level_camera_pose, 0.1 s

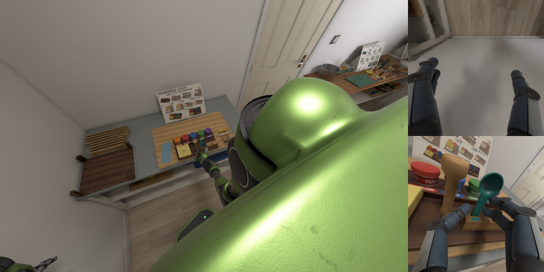R -18 952 565, -4 16 99, 88 -47 11, 25, tips 0 -18 146, 12 31 147, -12 19 147. L -639 787 -178, -14 99 2, 25 6 -97, 126, tips 0 75 145, 12 -74 147, -12 -74 147. Base. Head -45 55. Camera 1030, 0 82 57, 100 0 0
R495738391496516599588453511025t500500500i500500500m500500500 L340697206486599502525506403126t500500500i500500500m500500500 B500500500 E500500

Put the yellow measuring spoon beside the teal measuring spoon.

R495737390496516599588453511025m500499500 L340697205
